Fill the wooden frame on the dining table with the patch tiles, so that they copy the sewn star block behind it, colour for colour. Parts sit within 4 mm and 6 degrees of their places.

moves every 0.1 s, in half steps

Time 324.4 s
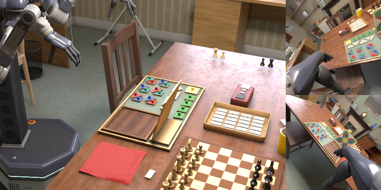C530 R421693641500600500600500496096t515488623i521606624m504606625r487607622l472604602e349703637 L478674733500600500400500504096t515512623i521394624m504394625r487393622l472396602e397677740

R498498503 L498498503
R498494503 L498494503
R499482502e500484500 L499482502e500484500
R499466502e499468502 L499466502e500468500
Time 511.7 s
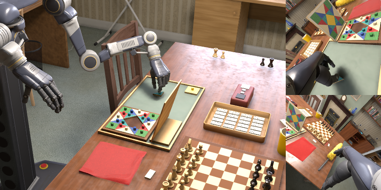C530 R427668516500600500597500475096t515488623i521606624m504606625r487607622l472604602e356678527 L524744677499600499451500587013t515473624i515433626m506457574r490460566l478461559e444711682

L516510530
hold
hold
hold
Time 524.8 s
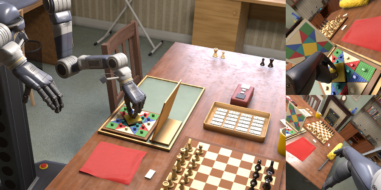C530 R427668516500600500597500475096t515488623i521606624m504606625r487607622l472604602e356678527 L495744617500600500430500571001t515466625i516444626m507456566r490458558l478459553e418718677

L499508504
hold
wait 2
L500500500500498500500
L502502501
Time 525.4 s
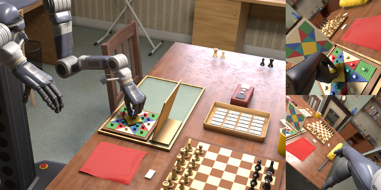C530 R427668516500600500597500475096t515488623i521606624m504606625r487607622l472604602e356678527 L495745617499600500429500571001t515466625i516444626m507456566r490458558l478459553e418718678

L501506503500498500500
L501508503
L499510502
L499508502
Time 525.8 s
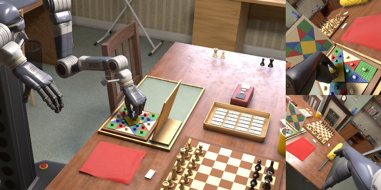C530 R427668516500600500597500475096t515488623i521606624m504606625r487607622l472604602e356678527 L495747617499600500429499570001t515466625i516444626m507456566r490458558l478459553e418718678

L498506503
hold
L499500502i501506498
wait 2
L499500502t501494498i501505498
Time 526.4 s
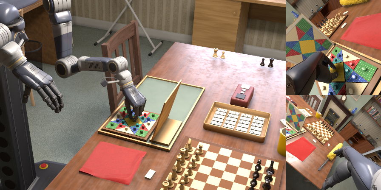C530 R427668516500600500597500475096t515488623i521606624m504606625r487607622l472604602e356678527 L495748617499600500429499570001t515466625i516443626m507456566r490458558l478459553e417718678

Lt500498499i500502499
Lt500501500i500499500
Lt500502500i500498500
L499496504t500503500i500497500
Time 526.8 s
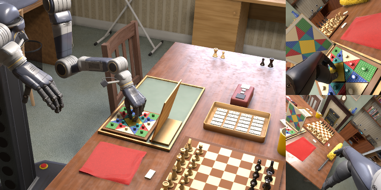C530 R427668516500600500597500475096t515488623i521606624m504606625r487607622l472604602e356678527 L495748617499600500429499570003t515467624i516442626m507456566r490458558l478459553e417718678

L499494504t500504500i499496500
L499484502t500510500i499489500m500500502r500500502l500500502
L497468501t500517500i499482500m500499504r500500504
L488438507501494498500i499483500m500500504r500501503l501502503
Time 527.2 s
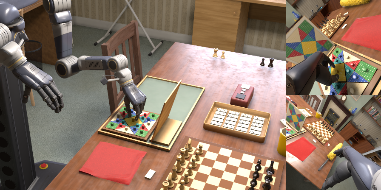C530 R427668516500600500597500475096t515488623i521606624m504606625r487607622l472604602e356678527 L495744617499600500429500570018t515477625i515432626m507456568r490459560l478459554e418718678

L475418512501490498500i500489500m500499504r500500502l501502504
L454436520500486500500m500501505r500500502l500501502
L436466528500482500500r500500503l500500502
L425480534500480500500r500500502l500500502
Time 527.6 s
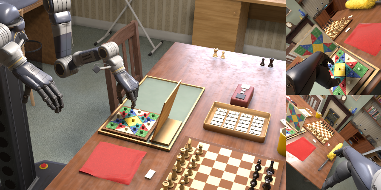C530 R427668516500600500597500475096t515488623i521606624m504606625r487607622l472604602e356678527 L486731620501600500422500562032t515486624i515421626m507457574r490459563l478460558e415719681

L419482536499482502500r500500502
L417482536499482502500r500500502
L418484537502480501500
L419484536502480501500r500501501
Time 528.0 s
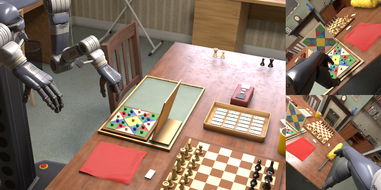C530 R427668516500600500597500475096t515488623i521606624m504606625r487607622l472604602e356678527 L469727628501600500413501550033t515486624i515421626m507457574r490459566l478461559e407720693

L420482534500482500500
L433482530500484500500
L450484522502488501500
L472490513502494501500
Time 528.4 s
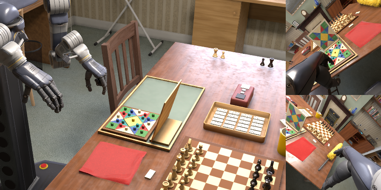C530 R427668516500600500597500475096t515488623i521606624m504606625r487607622l472604602e356678527 L456724634501600500408501540033t515486624i515421626m507457574r490460566l478461559e404719702

hold
hold
hold
hold
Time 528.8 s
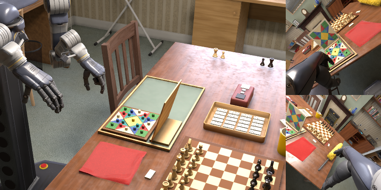C530 R427668516500600500597500475096t515488623i521606624m504606625r487607622l472604602e356678527 L454723634501600501408501538033t515486624i515421626m507457574r490460566l478461559e404719702

hold
hold
L497502501
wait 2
L498498503
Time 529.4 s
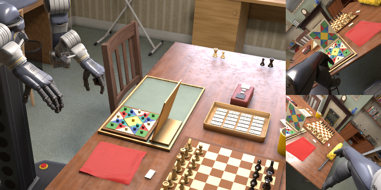C530 R427668516500600500597500475096t515488623i521606624m504606625r487607622l472604602e356678527 L453724634501600501408500538033t515486624i515421626m507457574r490460566l478461559e404719702

hold
hold
hold
hold
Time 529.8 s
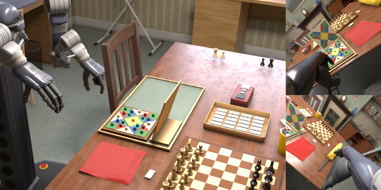C530 R427668516500600500597500475096t515488623i521606624m504606625r487607622l472604602e356678527 L453723634501600501408501538033t515486624i515421626m507457574r490460566l478461559e404719702

hold
hold
hold
hold
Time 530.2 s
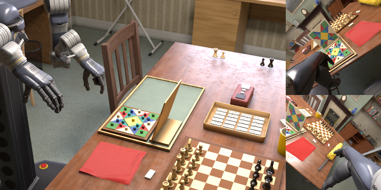C530 R427668516500600500597500475096t515488623i521606624m504606625r487607622l472604602e356678527 L453723634501600501408501538033t515486624i515421626m507457574r490460566l478461559e404719702

done
